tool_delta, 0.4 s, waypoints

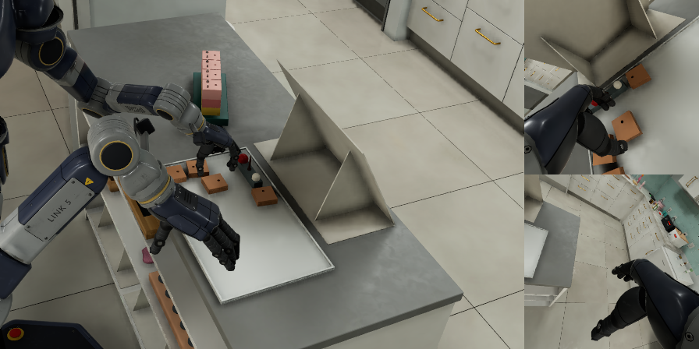R -35 790 779, 0 100 0, 100 0 0, 96, tips 15 -12 123, 21 106 124, 4 106 125, -13 107 122, -28 104 102. L -13 1085 1360, 0 100 0, -90 0 -43, 66, tips 15 -6 125, 24 -87 126, 6 -87 126, -10 -40 66, -22 -39 60. Base. Camera 1151, 6 63 78, 100 -9 0

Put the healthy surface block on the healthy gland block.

R500500500500500500500 L499501518500500501501t500500500i500501500m500499500r500500500l500500500 B500500500
